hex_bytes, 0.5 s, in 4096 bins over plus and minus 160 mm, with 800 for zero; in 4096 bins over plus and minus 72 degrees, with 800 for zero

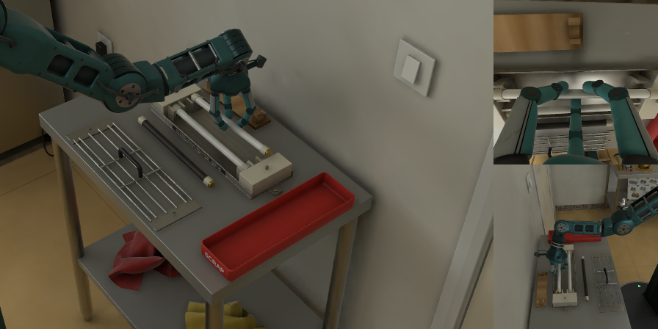R 5 1174 1420, 5 100 -5, 16 -6 -99, 24, tips 0 -22 153, 19 11 153, -15 8 158. Base. Camera 1228, 2 68 73, 100 -4 0

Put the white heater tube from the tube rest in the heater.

7F87F88BA87B7BC80DEF0800800800800800800800800800800800800
